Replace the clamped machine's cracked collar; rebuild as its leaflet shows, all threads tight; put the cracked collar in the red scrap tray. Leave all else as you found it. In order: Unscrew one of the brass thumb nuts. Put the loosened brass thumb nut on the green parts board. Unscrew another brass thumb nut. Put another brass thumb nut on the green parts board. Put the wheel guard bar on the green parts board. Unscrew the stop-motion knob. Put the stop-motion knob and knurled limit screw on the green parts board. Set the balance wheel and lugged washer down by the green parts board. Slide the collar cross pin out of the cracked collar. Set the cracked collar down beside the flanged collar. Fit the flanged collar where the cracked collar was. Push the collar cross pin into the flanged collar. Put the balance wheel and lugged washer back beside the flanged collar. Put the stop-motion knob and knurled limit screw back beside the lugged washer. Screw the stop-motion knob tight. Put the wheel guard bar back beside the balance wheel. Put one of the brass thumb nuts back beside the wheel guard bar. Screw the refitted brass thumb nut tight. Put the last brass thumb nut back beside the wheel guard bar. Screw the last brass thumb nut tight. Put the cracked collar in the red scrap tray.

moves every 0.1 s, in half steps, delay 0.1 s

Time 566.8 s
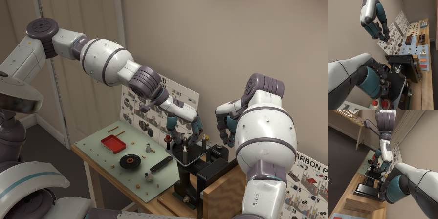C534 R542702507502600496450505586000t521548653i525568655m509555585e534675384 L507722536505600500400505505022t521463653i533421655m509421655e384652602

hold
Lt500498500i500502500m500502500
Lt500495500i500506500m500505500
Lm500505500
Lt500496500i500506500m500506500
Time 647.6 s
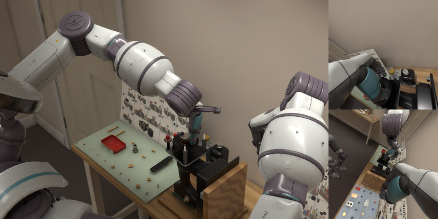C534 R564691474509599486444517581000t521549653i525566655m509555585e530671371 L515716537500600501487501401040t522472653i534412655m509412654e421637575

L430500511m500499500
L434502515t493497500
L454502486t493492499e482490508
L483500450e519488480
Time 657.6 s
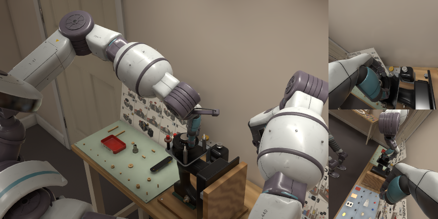C534 R563691474510599486444517581000t521549653i526565655m509555585e530671371 L515716534500600501487501401040t521472653i534413654m509410655e423637574

L445498515e461492529
L432500510m500499500e453492533
L434500520t494496500e452494534
L457502502t495492499e475494516
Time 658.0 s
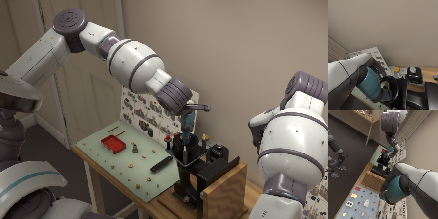C534 R563691474510599486444517581000t521549653i526565655m509555585e530671371 L507716539501600501486501401047t525479654i534412654m509412654e415636580

L487500477t498494499
L527502468t500499500
L549500477501498502500
L540502490501490502500t501501500
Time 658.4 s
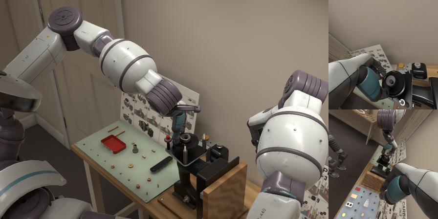C534 R563691475510599486443517581000t521549653i526565655m509555585e530671371 L503716537501600501487501401039t520471653i534412654m509412654e414636580

L514504498500484500500
L499504503500486500500
hold
hold
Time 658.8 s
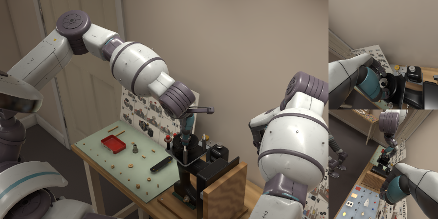C534 R563691474510599486444517581000t521549653i526565655m509555585e530671371 L508717536500600501495501400040t521472653i534412654m509412654e420637576

Lt500498500i500502500m500502500
Lt500496500i500505500m500505500
Lt500496500
Lt500496500i500505500m500505500
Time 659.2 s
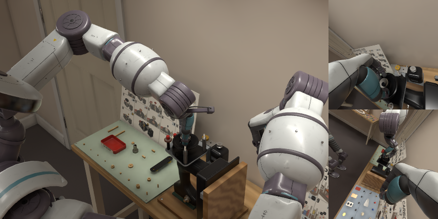C534 R563691474510599486444517581000t521549653i526565655m509555585e530671371 L508717536500600501495501400036t521470653i534414654m509414654e420637576

Lt500497500i500505500m500505500
Lt500501500i500505500m500505500
Lt500502500i500499500m500505500
Lt501490498i499504499m500504498
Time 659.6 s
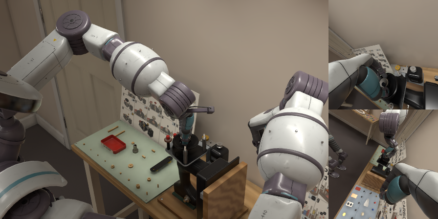C534 R563691474510599486444517581000t521549653i526565655m509555585e530671371 L508717536500600501495501400030t521470653i534419655m509420655e420637576

Lt503472492i498512496m499510495
Lt503467490i498515496m499513494
Lt503470490
Lt503470490i498515495m500514494
Lt503469490m500515494
Lt503468489i498516495
hold
L500500500500502500500
L500500500500512500500
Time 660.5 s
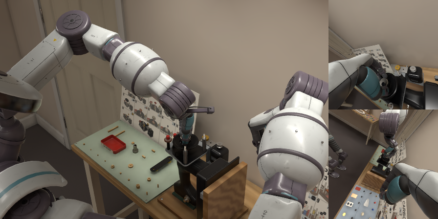C534 R563691474510599486444517581000t521549653i526565655m509555585e530671371 L508717536500600501495501400025t522466653i534421654m509421654e420637576

L500500500499520498500t503466488i497516495m499516494e483492510
L500500500499524498500t504462485i497518493m499518492
L500500500500524500500t504458483i497520493m499520491
L501500502500524500500
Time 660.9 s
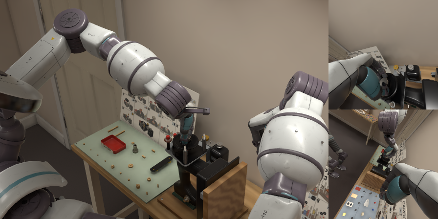C534 R563691474510599486444517581000t521549653i526565655m509555585e530671371 L508717536501600501486501401025t522466653i534421654m509421654e417636578

L501500502500526500500m499519491
L501498502500526500500
L500500500499526498500
L503500501497526499500
